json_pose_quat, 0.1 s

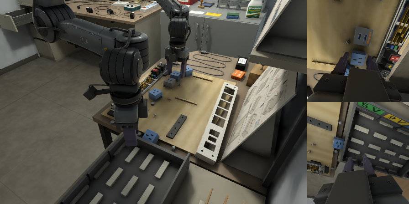R 350 -360 124, 0 0 -100, 50 -87 0, 31. L 257 106 45, 0 0 -100, -100 0 0, 56. Base. Camera 594 -638 531, -41 66 -63, 86 51 -3
{"right": {"position": [0.350, -0.360, 0.124], "rotation": [0.002, -0.966, -0.259, -0.001], "gripper": 0.031}, "left": {"position": [0.257, 0.106, 0.045], "rotation": [0.001, 0.708, -0.706, 0.002], "gripper": 0.056}, "base": [0.000, 0.000, 0.000]}

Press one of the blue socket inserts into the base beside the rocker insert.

{"left": {"position": [0.257, 0.106, 0.043], "rotation": [0.002, 0.708, -0.706, 0.003], "gripper": 0.016}}
